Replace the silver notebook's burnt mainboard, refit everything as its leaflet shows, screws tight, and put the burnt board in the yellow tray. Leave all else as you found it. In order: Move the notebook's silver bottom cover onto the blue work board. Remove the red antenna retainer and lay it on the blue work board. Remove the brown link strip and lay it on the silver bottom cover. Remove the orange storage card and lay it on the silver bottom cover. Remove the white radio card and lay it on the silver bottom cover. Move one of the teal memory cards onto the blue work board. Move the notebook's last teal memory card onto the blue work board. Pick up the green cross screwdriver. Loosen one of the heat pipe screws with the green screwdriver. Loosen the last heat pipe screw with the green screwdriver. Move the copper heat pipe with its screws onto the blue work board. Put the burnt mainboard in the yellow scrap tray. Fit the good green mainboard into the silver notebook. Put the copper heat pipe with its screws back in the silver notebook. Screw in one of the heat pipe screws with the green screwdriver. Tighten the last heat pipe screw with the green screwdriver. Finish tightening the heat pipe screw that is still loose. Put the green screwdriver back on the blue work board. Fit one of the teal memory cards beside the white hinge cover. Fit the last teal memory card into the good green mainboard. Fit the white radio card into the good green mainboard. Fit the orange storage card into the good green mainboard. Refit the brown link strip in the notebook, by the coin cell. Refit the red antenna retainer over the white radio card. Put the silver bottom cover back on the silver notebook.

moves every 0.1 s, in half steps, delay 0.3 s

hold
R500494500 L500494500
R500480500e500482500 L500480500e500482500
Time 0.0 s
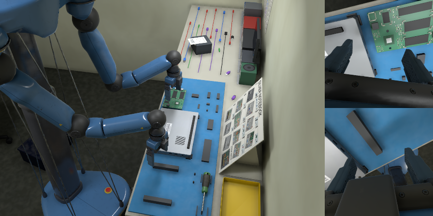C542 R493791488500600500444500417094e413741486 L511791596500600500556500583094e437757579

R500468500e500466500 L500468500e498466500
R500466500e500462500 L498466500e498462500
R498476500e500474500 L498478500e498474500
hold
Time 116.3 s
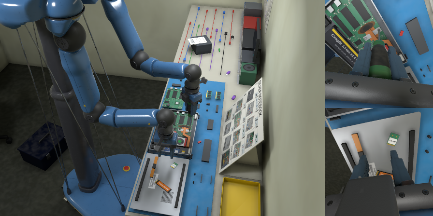C542 R501792490500600500598500480044e425745512 L531777546501600500573500432030e470735594

L501502498498382499500
L503502499498382499500
L503502499497382501500
L504502502498380499500
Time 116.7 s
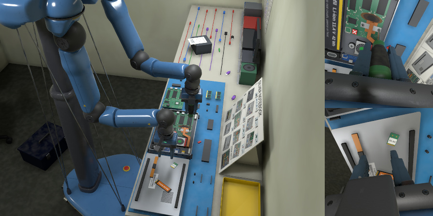C542 R501792490500600500598500480044e425745512 L532777546500600501600500504030e470735594

L502502501500380500500
L502502501500382500500
L502502501500382500500
L501502503498382499500
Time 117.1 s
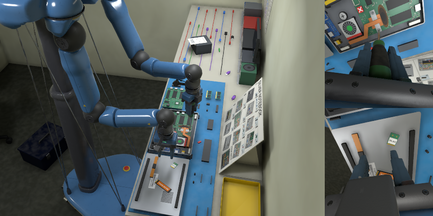C542 R501792490500600500598500480044e425745512 L532777546500600500559500581030e470735594

L501502503498382499500
L501502503500380500500
L499502502500380500500
L499502502501382498500
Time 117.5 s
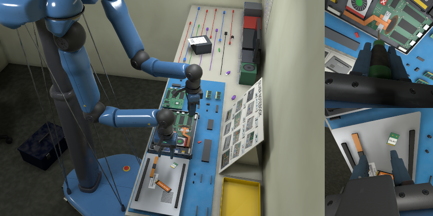C542 R501792490500600500598500480044e425745512 L532777546500600500475500597030e470735594

L499502502501382498500
L499502502500382500500
L497502501500382500500
L498502499502382501500
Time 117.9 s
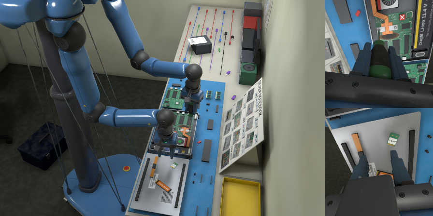C542 R501792490500600500598500480044e425745512 L532777546500600500408500540030e470735594

L498502499502390501500
L497502501500432500500
L497502501500476500500
hold
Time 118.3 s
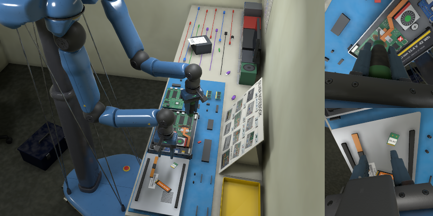C542 R501792490500600500598500480044e425745512 L532777546500600500411500454030e470735594

hold
L500498500
L500492500500510500500
L500492500500550500500
L500496500500594500500
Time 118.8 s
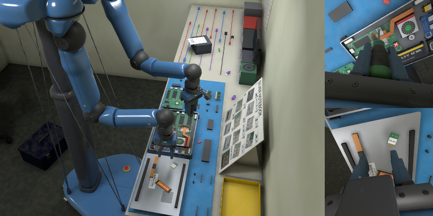C542 R501792490500600500598500480044e425745512 L532777546500600500423500436030e470735595

L501498503500616500500
L502498501500618500500
L503498499500618500500
L501498498500618500500
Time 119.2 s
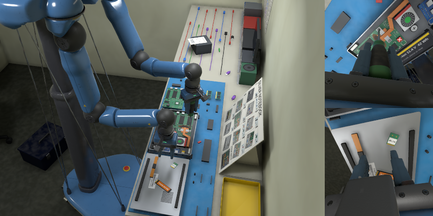C542 R501792490500600500598500480044e425745512 L532777546500600500405500469030e470735594

L501498498500618500500
L501500498500618500500
L501500498500618500500
L501498498500618500500
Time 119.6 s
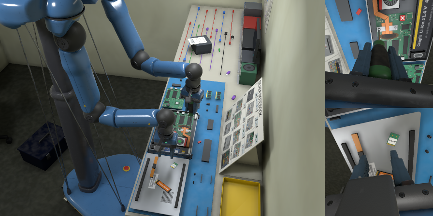C542 R501792490500600500598500480044e425745512 L532776546500600500423500564030e470735594

L499498497500618500500
L498498499500618500500
L498500499500618500500
L498500499500618500500
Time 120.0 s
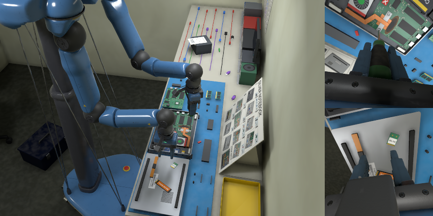C542 R501792490500600500598500480044e425745512 L532776546500600500491500600030e471734594

L498498499500618500500
L498498499500618500500
L498498499500618500500
L497500501500618500500
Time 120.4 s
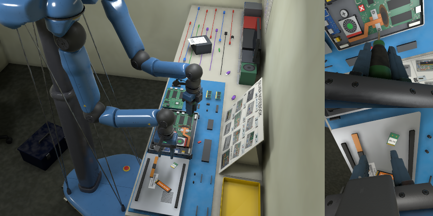C542 R501792490500600500598500480044e425745512 L532776546500600500572500569030e471734594

L497500501500618500500
L497498501498618499500
L499498502498618499500
L499500502500610500500
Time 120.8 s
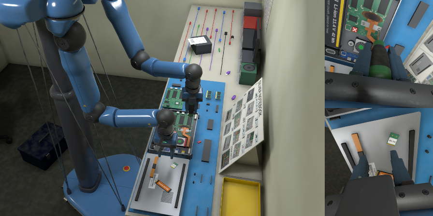C542 R501792490500600500598500480044e425745512 L532776545500600500599500487030e470734594

L499504502500568500500
L500508500500516500500
L500506500500454500500
L499504497500406500500
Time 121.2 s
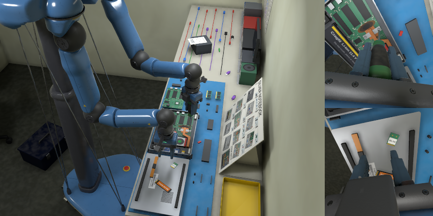C542 R501792490500600500598500480044e425745512 L531777546500600500548500412030e470735594

L499502497500386500500
L501502498498382499500
L503502499498380499500
L503502499498380499500
